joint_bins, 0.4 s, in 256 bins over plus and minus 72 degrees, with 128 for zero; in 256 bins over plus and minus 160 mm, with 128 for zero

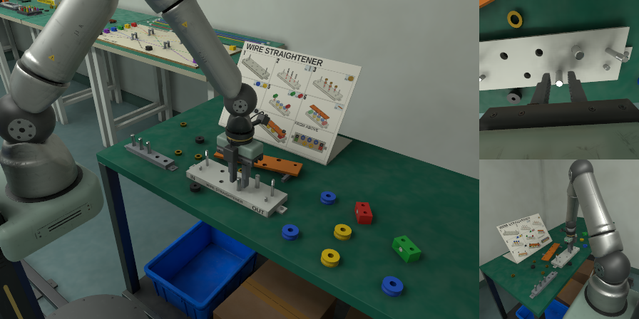R joints 32 33 -11 115 12 32 -52, 386 -302 52, 0 0 -100, 1 -100 0, 28. Torso joints 482. Base. Camera -240 -802 627, 66 53 -54, 63 -78 1

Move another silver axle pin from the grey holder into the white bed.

128 126 127 128 127 130 128 64 128 128 128 128
